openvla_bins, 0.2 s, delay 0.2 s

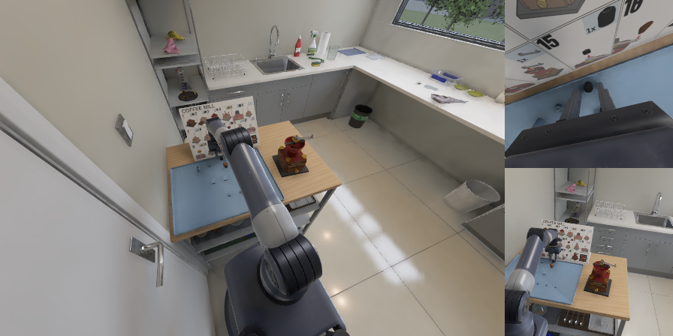R -184 -66 994, 1 65 76, 96 -21 17, 32. Base. Camera 747, 0 -64 -76

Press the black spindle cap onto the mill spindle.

128 129 129 128 128 128 75 128 128 128
